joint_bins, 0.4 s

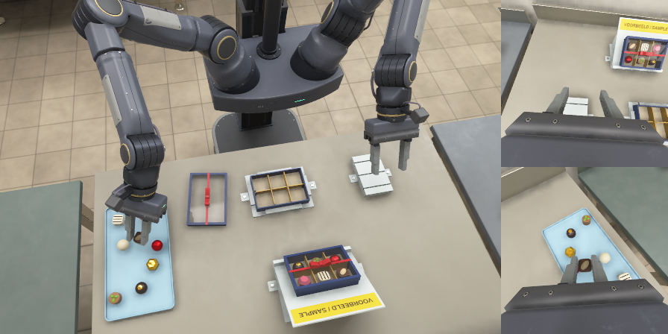R joints 59 36 55 90 96 -45 55, 578 -483 77, 54 -30 -79, -49 -87 0, 25. L joints -27 20 -11 106 125 -26 52, 560 135 147, 67 -3 -74, -4 -100 0, 60. Torso joints 479. Camera 827 -290 851, -43 12 -89, 22 97 3

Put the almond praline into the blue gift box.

117 114 138 163 121 123 154 51 128 128 128 128 127 129 129 138 129
